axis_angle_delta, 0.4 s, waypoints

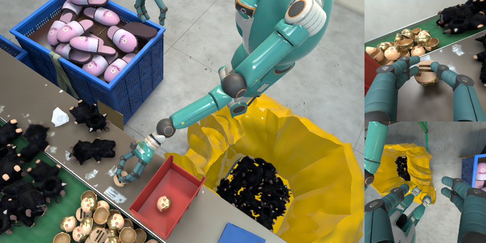R 523 85 1077, -9 30 -95, 68 -68 -28, 60, tips 0 -39 145, 12 38 147, -12 38 146. L 711 558 799, 78 51 -37, 43 -86 -29, 19, tips 0 18 146, 12 -18 147, -12 -18 147. Camera 616 922 1824, -14 -47 -87, -98 18 6

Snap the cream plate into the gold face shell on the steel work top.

right position: 0.1 -0.2 0.0; rotation: 0.96 0.26 -0.04 0.1; gripper: 6.0; thumb: 0.0 0.0 0.0; index: 0.0 0.0 0.0; middle: 0.0 0.0 0.0
left position: -0.2 -0.3 -0.8; rotation: -0.32 0.93 0.21 0.9; gripper: 2.3; thumb: 0.0 0.5 0.1; index: 0.0 0.0 0.0; middle: 0.0 0.1 -0.1
